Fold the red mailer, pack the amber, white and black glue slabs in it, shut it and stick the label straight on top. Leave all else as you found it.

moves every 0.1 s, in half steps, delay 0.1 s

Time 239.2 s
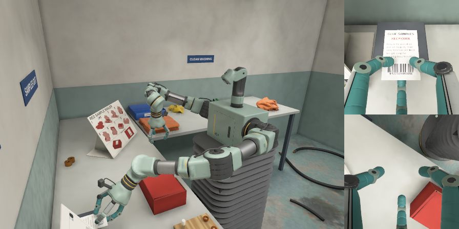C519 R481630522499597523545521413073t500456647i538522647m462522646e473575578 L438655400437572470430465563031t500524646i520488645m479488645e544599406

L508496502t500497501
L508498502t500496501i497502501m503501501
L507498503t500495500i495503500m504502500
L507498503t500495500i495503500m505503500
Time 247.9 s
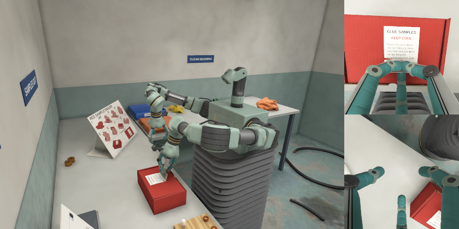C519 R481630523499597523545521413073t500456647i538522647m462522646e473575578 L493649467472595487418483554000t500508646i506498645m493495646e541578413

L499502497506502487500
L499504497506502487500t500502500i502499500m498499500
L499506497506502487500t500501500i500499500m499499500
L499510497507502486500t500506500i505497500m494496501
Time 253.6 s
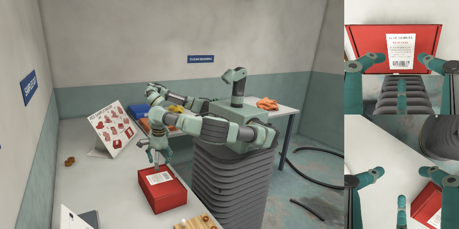C519 R481630523499597523545521413073t500456647i538522647m462522646e473575578 L488635464499600499417500556068t500542647i536479646m463479647e540572417

L526426510t500505500i505497500m495497500
L526438510
L524454509
L515472505m499499500
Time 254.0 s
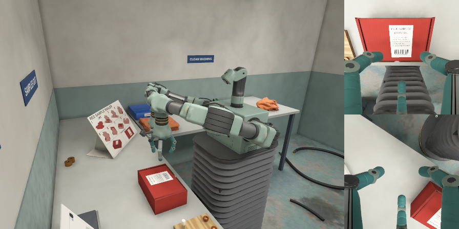C519 R481630523499597523545521413073t500456647i538522647m462522646e473575578 L492623466500600500417500556078t500547647i541476646m459477647e543564418

Lt500501500
L504496500
hold
hold
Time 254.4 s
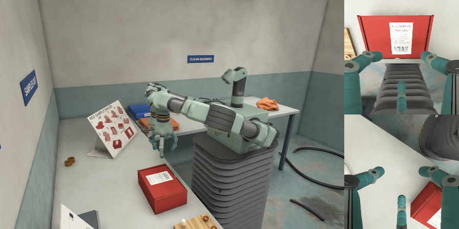C519 R481630523499597523545521413073t500456647i538522647m462522646e473575578 L493621466500600500417500556079t500548647i541476646m459476647e544562419

hold
hold
L504498500
hold
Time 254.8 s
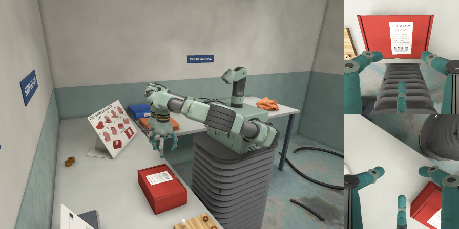C519 R481630523499597523545521413073t500456647i538522647m462522646e473575578 L493621466500600500417500556079t500548647i541476646m459476647e544562419

hold
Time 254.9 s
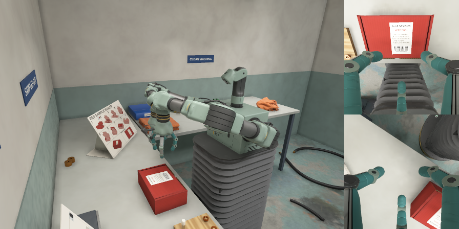C519 R481630523499597523545521413073t500456647i538522647m462522646e473575578 L493621466500600500417500556079t500548647i541476646m459476647e544562419

hold
hold
hold
hold
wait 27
done
